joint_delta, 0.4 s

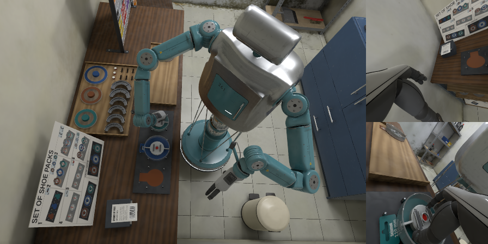R joints 77 28 -112 72 113 -85 -134, 372 -210 32, -3 -4 -100, -99 10 2, 38, tips 15 11 124, 15 84 126, 6 44 63. L joints 49 53 -35 129 47 -97 51, 445 251 270, 0 0 -100, -100 0 0, 96, tips 15 12 123, 21 -106 124, 4 -106 125. Torso joints 409. Base. Camera 711 196 1176, -35 -25 -90, -72 68 9

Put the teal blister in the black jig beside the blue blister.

R500500500501500500500502t500499500i500502500m500500500 B500500500
